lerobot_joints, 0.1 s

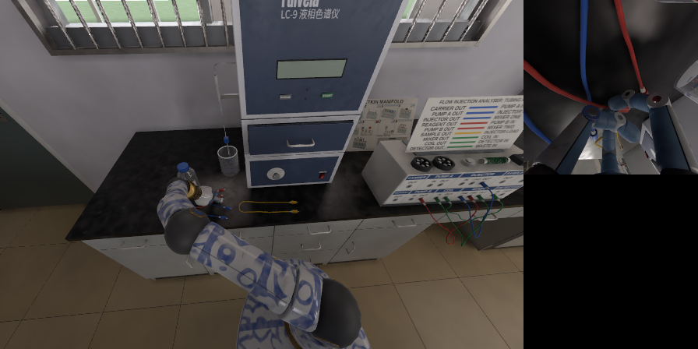R joints -65 71 -40 66 8 53 93, 560 318 1, 33 -39 -86, 56 -65 52, 14, tips 0 28 101, 8 1 129, -9 1 129. Torso joints 544. Base. Head -5 47. Camera 20 144 748, 68 -6 -73, -9 -100 0
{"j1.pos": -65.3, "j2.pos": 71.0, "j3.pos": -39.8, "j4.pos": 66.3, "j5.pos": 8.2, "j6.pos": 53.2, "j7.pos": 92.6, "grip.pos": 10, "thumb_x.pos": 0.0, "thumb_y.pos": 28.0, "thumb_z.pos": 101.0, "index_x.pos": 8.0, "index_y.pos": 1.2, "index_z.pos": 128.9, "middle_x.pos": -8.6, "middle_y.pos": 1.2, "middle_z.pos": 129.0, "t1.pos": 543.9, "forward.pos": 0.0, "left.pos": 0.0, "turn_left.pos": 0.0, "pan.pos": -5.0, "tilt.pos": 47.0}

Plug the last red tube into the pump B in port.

{"j1.pos": -65.3, "j2.pos": 71.0, "j3.pos": -39.8, "j4.pos": 66.3, "j5.pos": 8.2, "j6.pos": 53.2, "j7.pos": 92.6, "grip.pos": 8, "thumb_x.pos": 0.0, "thumb_y.pos": 28.0, "thumb_z.pos": 100.6, "index_x.pos": -7.0, "index_y.pos": -1.8, "index_z.pos": 116.0, "middle_x.pos": 6.4, "middle_y.pos": -0.8, "middle_z.pos": 116.0, "t1.pos": 543.9, "forward.pos": 0.0, "left.pos": 0.0, "turn_left.pos": 0.0, "pan.pos": -5.0, "tilt.pos": 47.0}
